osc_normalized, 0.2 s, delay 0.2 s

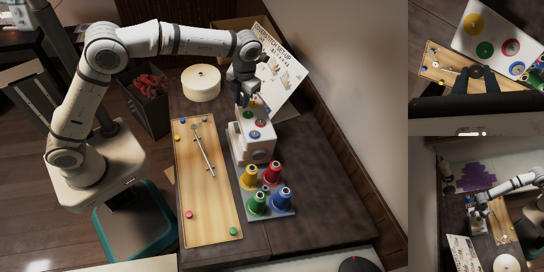R 266 574 1127, 0 0 -100, 99 12 0, 27. Base. Camera 721 135 1762, -52 31 -80, 57 82 -5

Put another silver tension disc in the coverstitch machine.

[0.014, 0.020, -0.119, 0.000, 0.000, 0.000, 0.62, 0.000, 0.000, 0.000]
